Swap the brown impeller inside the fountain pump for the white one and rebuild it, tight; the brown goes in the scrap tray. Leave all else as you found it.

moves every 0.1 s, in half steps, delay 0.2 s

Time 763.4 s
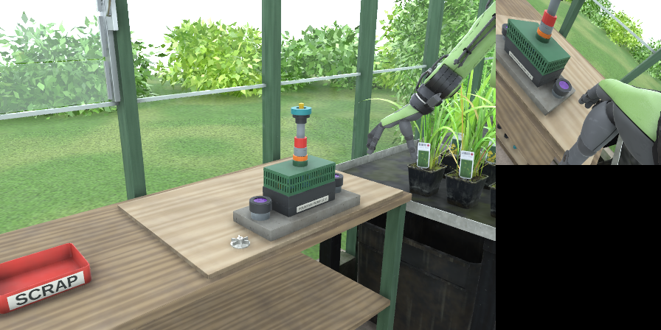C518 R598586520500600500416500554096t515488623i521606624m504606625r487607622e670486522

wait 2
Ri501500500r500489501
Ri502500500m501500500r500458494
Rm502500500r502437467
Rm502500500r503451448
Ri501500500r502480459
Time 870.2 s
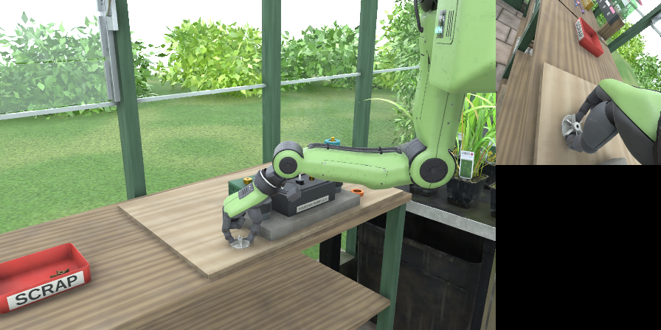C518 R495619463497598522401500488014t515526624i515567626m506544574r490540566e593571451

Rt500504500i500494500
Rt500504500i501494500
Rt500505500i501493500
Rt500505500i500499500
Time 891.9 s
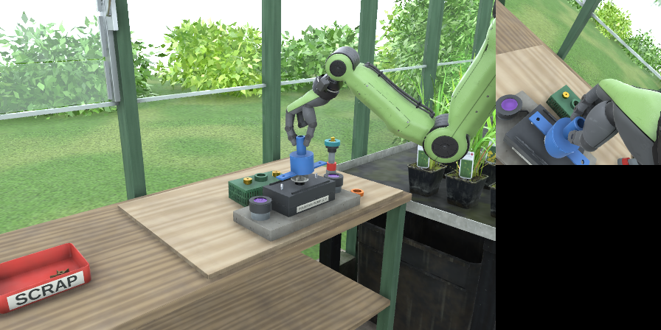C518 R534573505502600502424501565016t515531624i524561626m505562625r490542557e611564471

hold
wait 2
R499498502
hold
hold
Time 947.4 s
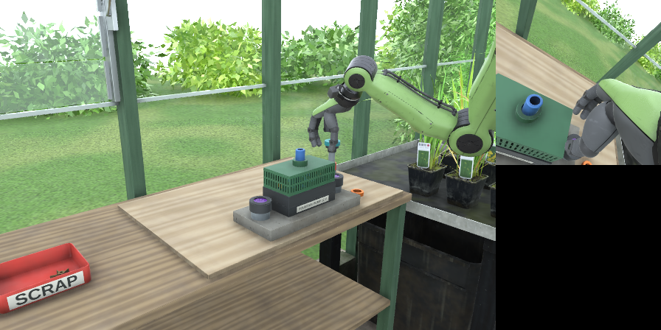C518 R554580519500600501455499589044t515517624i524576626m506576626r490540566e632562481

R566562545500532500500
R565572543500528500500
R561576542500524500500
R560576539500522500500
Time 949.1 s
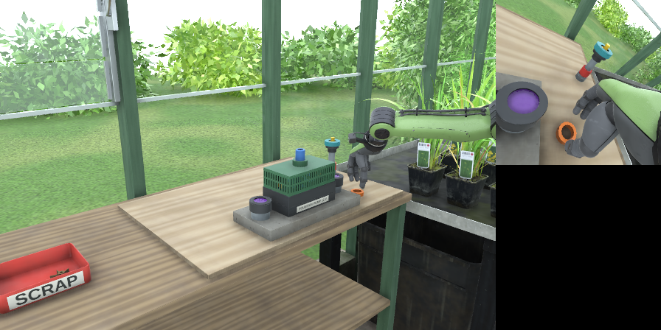C518 R581614537500600500484500599045t515517624i524576626m506577626r490540566e654557485

R501520498500492500500t500505500i500494500m500494500
R501514498500494500500
Rt500505500i500494500m500494500
Rt500504500i500494500m500494500
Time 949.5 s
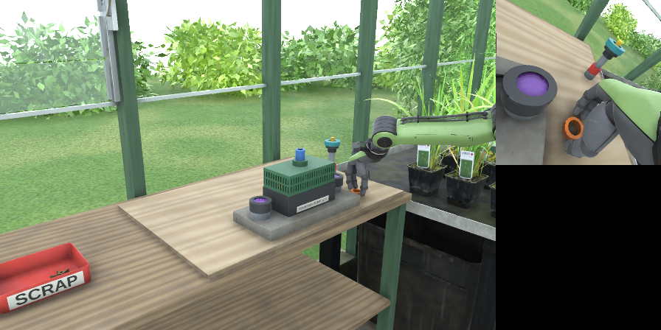C518 R581619537500600500477500597039t515519624i524573626m506573626r490540566e654558483

Rt500499500i500494500m500494500
Rt501503499i499498499m500498499
Rt501512498i499497499m500497498r500501498
Rt502519496i499495498m500495497r500500497
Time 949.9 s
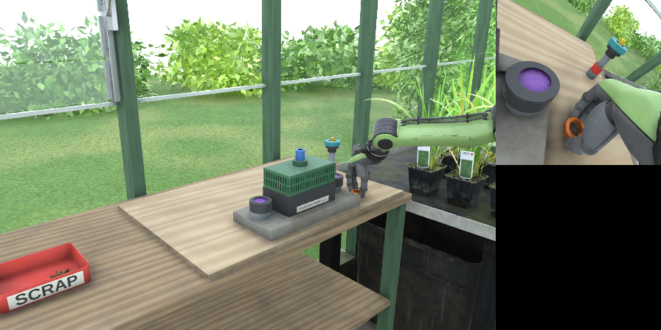C518 R581620537500600500476500597033t515519625i524567626m506568626r490540566e654558483

Rt501518496i499492498m500493497r500500497
Rt501517496i499490498m500491497r500500497
Rr500500497
R498486499500504500500r500500497
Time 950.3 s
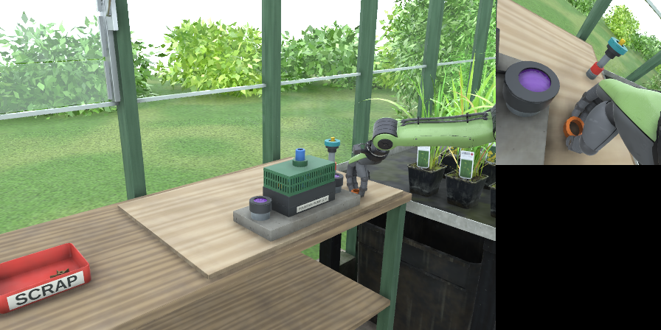C518 R581620537500600500476500597030t515523624i524568625m506569625r490540563e654558483

R496464499500514500500t501517496r500501497
R490440493500518500500
R476422483500514500500r500501498
R463412475500508500500
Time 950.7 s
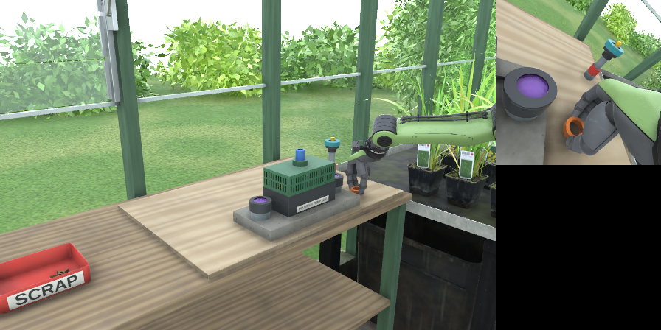C518 R580615537500600500482500598030t515523624i525568626m507568625r490541559e654557485

R454406471500502500500r500501498
R449406467500496500500
R449404465500490500500
R448406465501486498500
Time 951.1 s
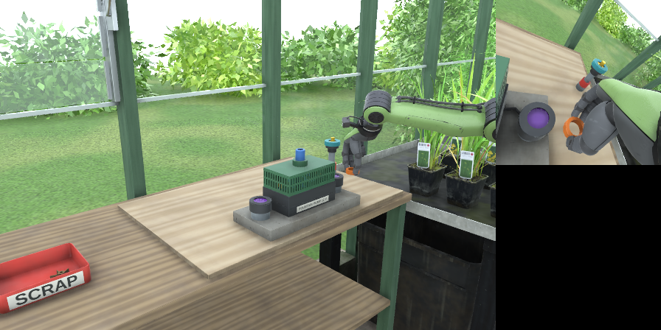C518 R573596532500600500487500599030t515523624i525568626m507568625r490542556e646557487

R444410462499480498500
R438424460498472499500
R437444458500466500500
R437464458500462500500
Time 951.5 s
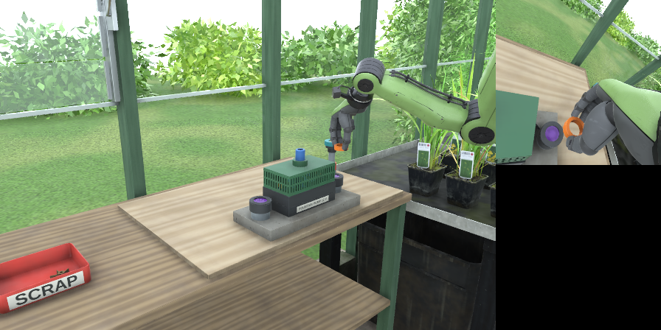C518 R561576524500600500475500597030t515523624i525568626m507568625r490542556e632559486

R437480458500460500500
R435494457500460500500
R436506455500462500500
R438510456500464500500
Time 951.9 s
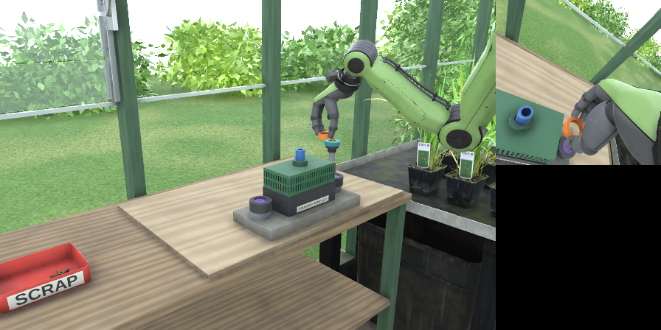C518 R548569515501600500449500586030t515523624i525568626m507568625r490542556e620562480

R440512461500468500500
R456508471499478502500
R480504484499490502500
R495502495
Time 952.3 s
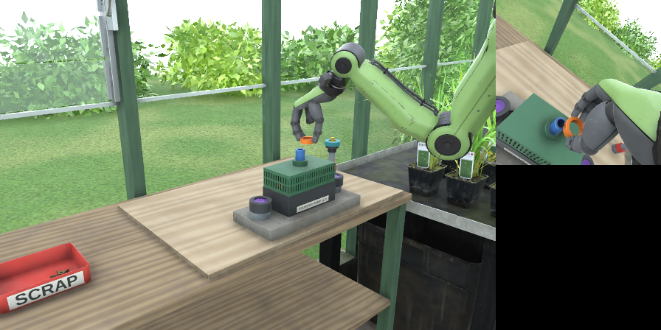C518 R536571507501600500429501571030t515523624i525568626m507568625r490542556e611563472

hold
hold
hold
R498506499497504503500
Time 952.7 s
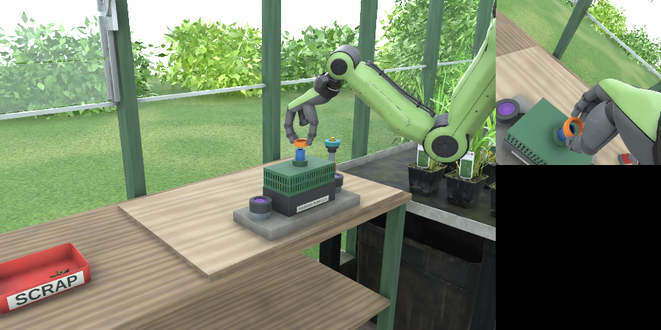C518 R534572506500600500428500569030t515523624i525568626m507568625r490542556e611563471

R499512502496508505500
R499518502496506505500
R499520502
R500522500
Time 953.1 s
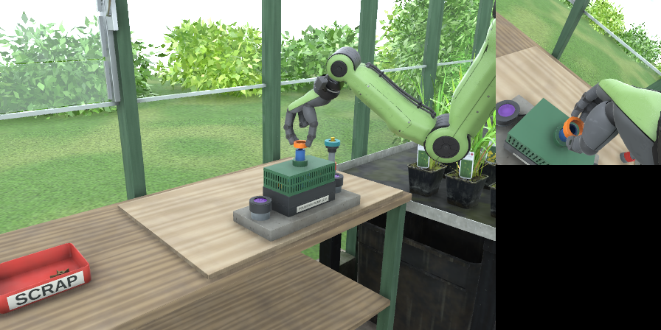C518 R534573506498600499430500571030t515523624i525568626m507568625r490542556e613564471

R500522500m499492498r500501500
R502526499
R501524498500498500500
R501514498
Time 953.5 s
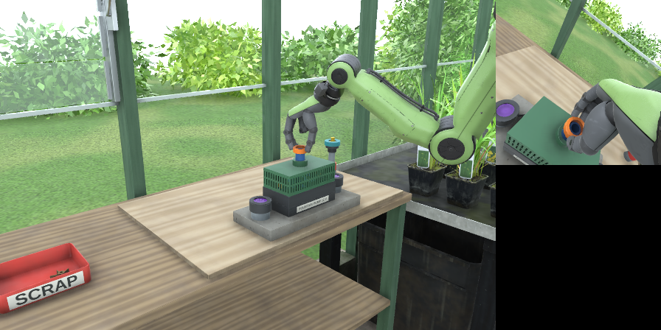C518 R534578506497600498430499572030t514523624i525568626m506568625r490543556e615565470

hold
hold
R501504498t503528491i497485495m500486495
R501510498t505541483i496478492m500479491
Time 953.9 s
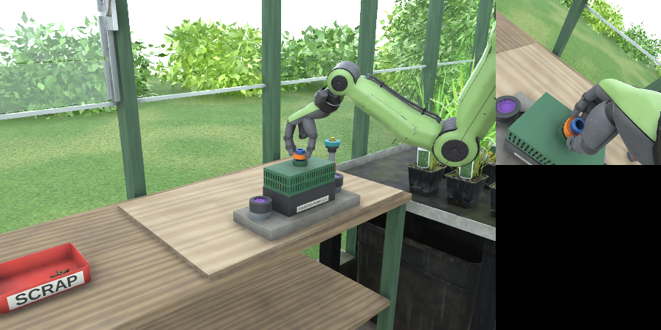C518 R534580506497600498430499571030t514523624i525568626m506569626r490543556e615565469

R502518499t506542482i497477492
R503522497
R505528497499498498500m498479491
R503532497i495477491m498478490
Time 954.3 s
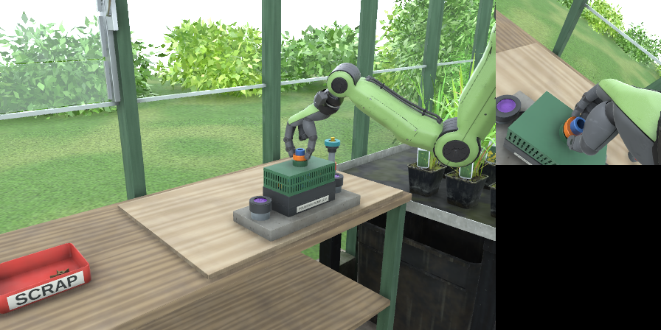C518 R534581506496600499430498571028t514525624i525567626m507569625r490543556e616566469

R502536499i495478492
R504536499
hold
hold
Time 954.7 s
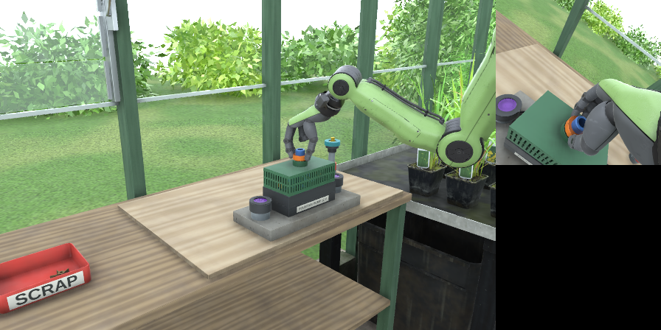C518 R534583506495600499429497570028t513525624i525567625m505569624r490543556e617566468

R504520499t506538484i496480493m500479492
R504508499497502495500t506537485m500480493
R502498501t506536486i497481494m500481493
R502490501t505532488i497482495m500482494
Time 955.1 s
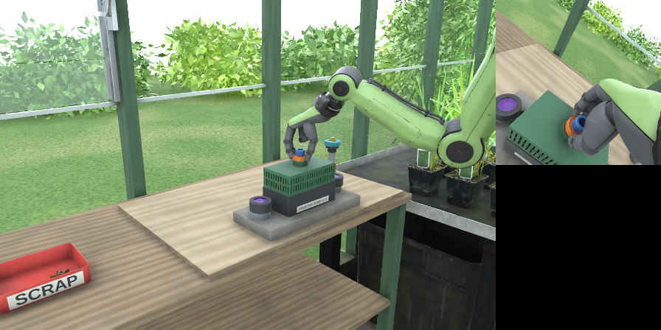C518 R534582506496600499429498570028t513525624i524567625m506569624r490543556e617566469

R501490498
R501490498t505533488i496482494m500482493
hold
hold
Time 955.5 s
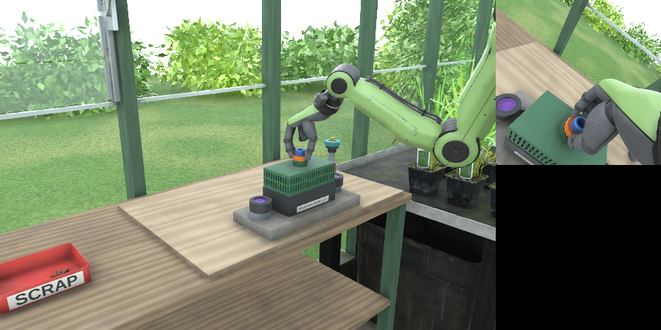C518 R534582506497600498429499571029t513525624i525568626m506569625r490543556e616566469

Rt502518495i498491497m500491497
Rt500500499i501500500m499500500
Rt500499500i500501500m500501500
Rt500498500i500502500m500502500
Rt500497500i499503500m500503500
Rt501493500i499507500m500507500r500499502
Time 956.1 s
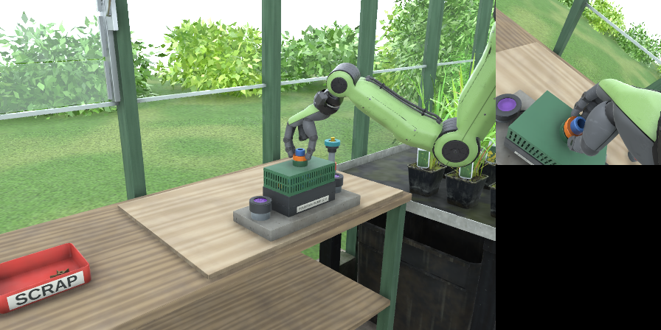C518 R534581506497600498429499571033t513523624i525570626m506571626r490543556e616565469

Rt501495500i499507499m500506499r500498506
Rt501497500i499503499m501502499r500497507
Rm501499500r500498506
Rt501501500i500499500m500498500r500499504
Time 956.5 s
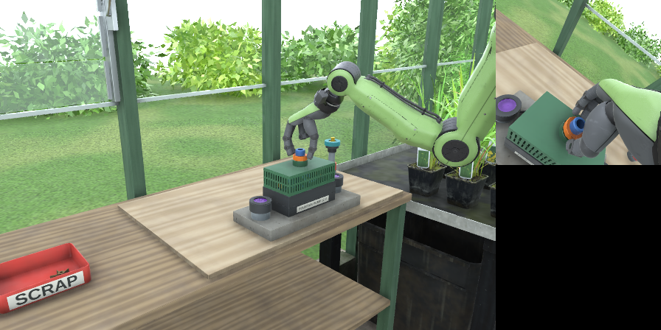C518 R534581506497600498429499571045t514517624i524577625m506578625r490541560e616565469

hold
hold
R500476500500502500500r500500501
R501454502500504500500
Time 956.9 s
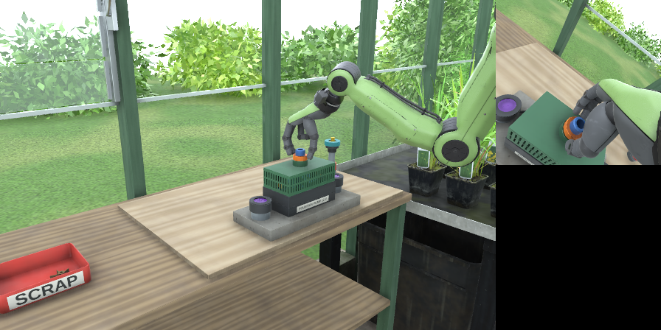C518 R534581506497600498429499571043t515518624i524576625m506576625r490540565e616565469

R506448510499512502500
R514458518497520503500t500503500i500496500m500496500
R521478531496528507500t501507500r500500499
R528500541495534509500t500502500i500498500m500498500r500501500
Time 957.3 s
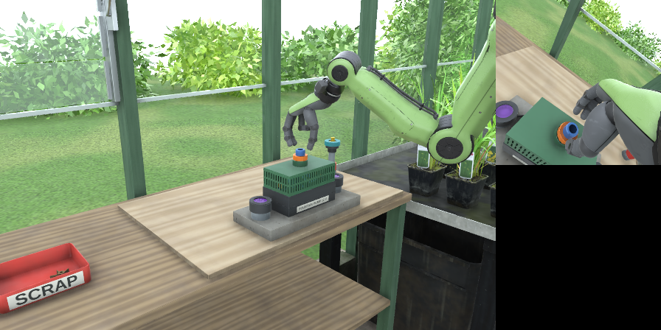C518 R535572507496600498434499575043t515518624i524576625m506576625r490540566e613563473

R533512546495536509500t501509499i499496500m500496499r500500499
R533512546495536511500t501520495i499489498m500490497r500500497
R533512546497538512500t500503500i500498500m500498500r500500501
R535512547498536514500t499491502i501504501m500504502
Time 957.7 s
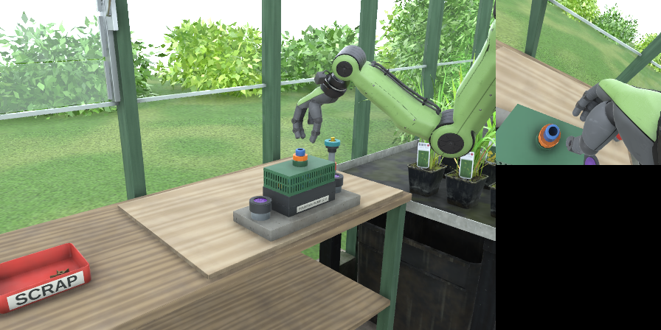C518 R540572516489599496454498589029t516526623i523570625m506570624r490540565e620562479

R537514548498536514500r500500502
R536514549498536514500
R539514552500536515500i500501500m500501500
R541514555502536515500
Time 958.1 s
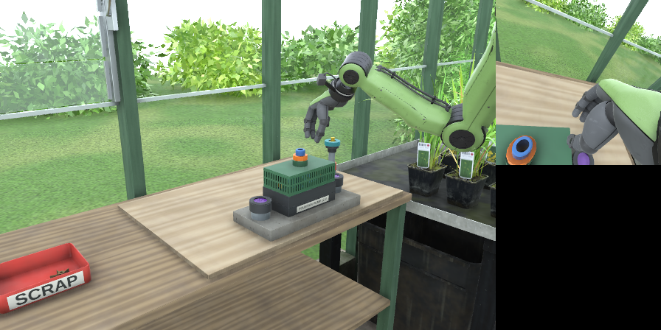C518 R547575525478598499480497598034t515523624i524572626m506572626r490540566e629560485

R542516557502534515500
R545518562503534518500
R550518568505534520500
R554520573507532521500
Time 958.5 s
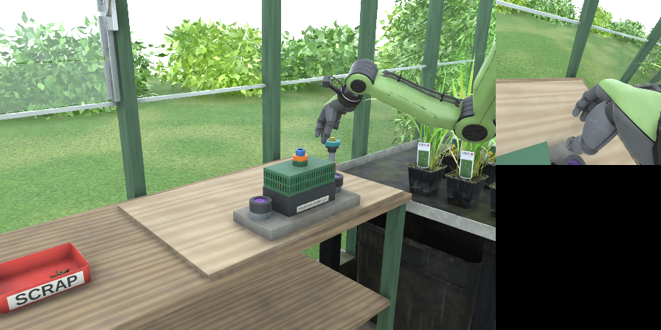C518 R555578538468594506506495600035t515522625i524572626m506572626r490540566e639555491

R559524581508528523500
R563526586510522524500
R565526589512514524500
R563522588512504524500
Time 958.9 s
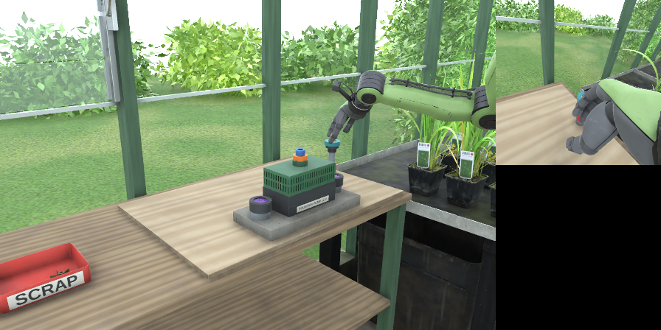C518 R566583554456588519528493596035t515522625i524572626m506572626r490540566e652547498

R557520580509492521500
R548518567508482517500
R536518551504476514500
R524518540505472512500
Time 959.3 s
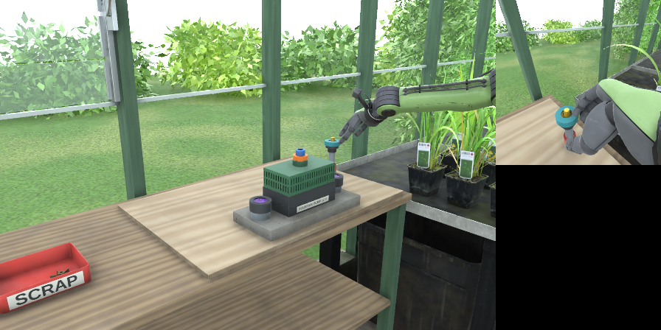C518 R578588572443578525529491595035t515522625i524572626m506572626r490540566e664536504

R518524532503470513500
R515532527504474516500
R513544520503478518500
R507548512503484518500
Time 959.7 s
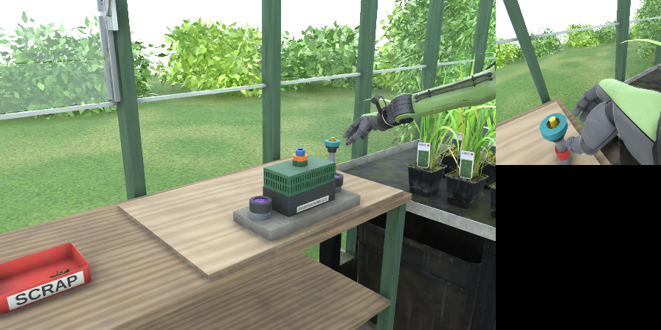C518 R583592580431571514510490599035t515522625i524572626m506572626r490540566e665534505

R503532505503492511500
hold
R498500499
hold
